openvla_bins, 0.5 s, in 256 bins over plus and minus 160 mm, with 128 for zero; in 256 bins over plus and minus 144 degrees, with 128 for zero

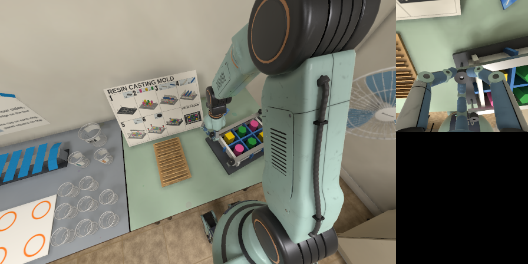R 71 9 744, 0 55 84, 97 21 -14, 23, tips 0 -19 146, 16 9 145, -18 10 146. Base. Camera 1515, 0 -54 -84

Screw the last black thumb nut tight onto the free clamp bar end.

128 128 128 128 136 140 56 128 113 133 145 134 135 112 139 136 128 128 128
